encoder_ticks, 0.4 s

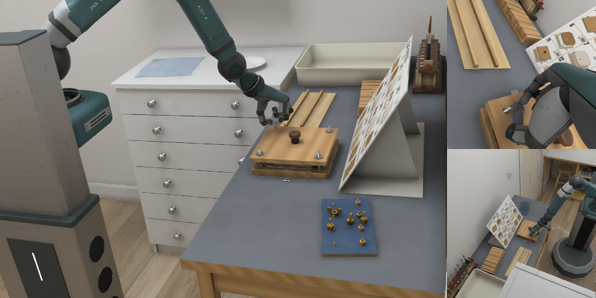R joints 52 47 109 -14 3, 417 -438 71, 3 2 -100, 57 -82 0, 7, tips 18 30 107, 18 62 108, 6 44 65. Torso joints 723. Base. Camera -950 -848 711, 83 35 -44, 33 -93 -12
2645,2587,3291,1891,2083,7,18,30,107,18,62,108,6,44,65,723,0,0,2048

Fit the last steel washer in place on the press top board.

2634,2591,3289,1890,2084,0,18,33,105,19,59,106,6,44,65,723,0,0,2048
